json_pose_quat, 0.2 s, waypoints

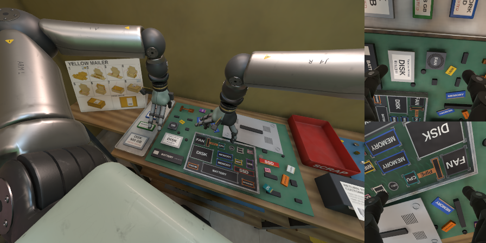R 492 67 107, 0 0 -100, 8 100 0, 113, tips 0 -66 145, 23 102 129, 0 64 147, -23 102 129. L 447 332 134, 0 0 -100, 98 20 0, 113, tips 0 67 145, 23 -103 129, 0 -64 147, -23 -103 129. Base. Head 30 48. Camera 123 42 551, 58 34 -74, 50 -86 0
{"right": {"position": [0.492, 0.067, 0.107], "rotation": [0.002, -0.039, -0.999, 0.002], "gripper": 0.113, "thumb": [0.000, -0.066, 0.145], "index": [0.023, 0.102, 0.129], "middle": [0.000, 0.064, 0.147], "ring": [-0.023, 0.102, 0.129]}, "left": {"position": [0.447, 0.332, 0.134], "rotation": [0.000, 0.631, 0.776, -0.001], "gripper": 0.113, "thumb": [0.000, 0.067, 0.145], "index": [0.023, -0.103, 0.129], "middle": [0.000, -0.064, 0.147], "ring": [-0.023, -0.103, 0.129]}, "base": [0.000, 0.000, 0.000], "head": [0.528, 0.833]}

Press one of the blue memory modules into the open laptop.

{"right": {"position": [0.508, 0.072, 0.100], "rotation": [0.003, -0.095, -0.995, 0.002], "gripper": 0.096, "thumb": [0.000, -0.058, 0.144], "middle": [0.000, 0.054, 0.146]}, "left": {"gripper": 0.097, "thumb": [0.000, 0.059, 0.145], "middle": [0.000, -0.054, 0.147]}}
